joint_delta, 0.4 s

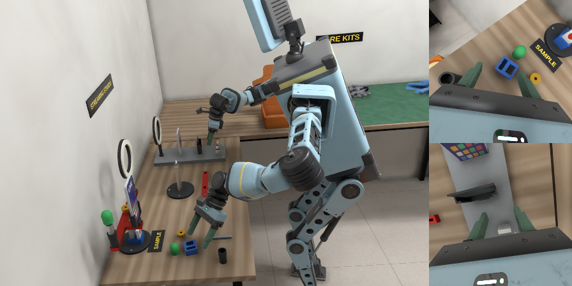R joints 74 28 -61 108 -136 96 -128, 508 -108 870, 31 6 -95, 20 -98 0, 56. L joints 117 93 -124 121 -151 64 -80, 398 565 854, 42 48 -77, 75 -66 0, 76. Torso joints 438. Base. Camera 75 1446 1703, 22 -85 -47, -97 -21 -9

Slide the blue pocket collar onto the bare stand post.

L463553520474488293291500 B500500500
